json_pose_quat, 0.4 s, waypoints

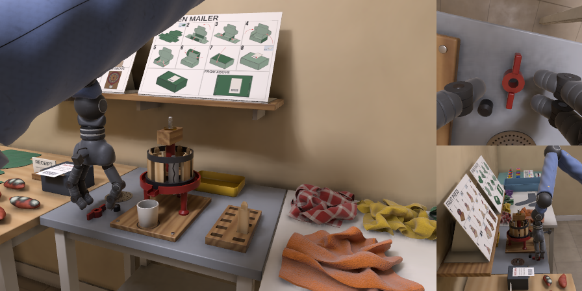R 548 111 45, 0 0 -100, -43 90 0, 50, tips 0 -37 176, 15 36 178, -15 36 178. Base. Camera 141 -580 395, 79 56 -24, 59 -81 3
{"arm": {"position": [0.548, 0.111, 0.045], "rotation": [0.001, 0.218, -0.976, 0.001], "gripper": 0.050, "thumb": [0.000, -0.037, 0.176], "index": [0.015, 0.036, 0.178], "middle": [-0.015, 0.036, 0.178]}, "base": [0.000, 0.000, 0.000]}

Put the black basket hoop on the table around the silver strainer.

{"arm": {"position": [0.573, 0.071, 0.117], "rotation": [-0.001, 0.168, -0.986, 0.023], "gripper": 0.124, "thumb": [0.000, -0.076, 0.177], "index": [0.015, 0.076, 0.178], "middle": [-0.015, 0.075, 0.178]}, "base": [0.000, 0.001, 0.000]}
